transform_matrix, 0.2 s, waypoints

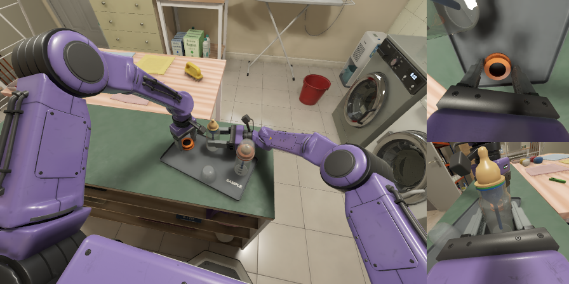R 560 138 68, -11 98 -14, 99 11 0, 55. L 541 245 23, 0 0 -100, -87 49 0, 65. Base. Camera 123 19 619, 59 16 -79, 25 -97 0
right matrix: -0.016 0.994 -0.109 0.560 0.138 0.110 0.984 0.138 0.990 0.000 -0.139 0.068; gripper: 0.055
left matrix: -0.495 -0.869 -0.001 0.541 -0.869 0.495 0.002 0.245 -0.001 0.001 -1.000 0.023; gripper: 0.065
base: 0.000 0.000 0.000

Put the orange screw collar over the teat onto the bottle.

right matrix: -0.018 0.994 -0.109 0.560 0.137 0.110 0.984 0.138 0.990 0.003 -0.139 0.068; gripper: 0.049
left gripper: 0.048
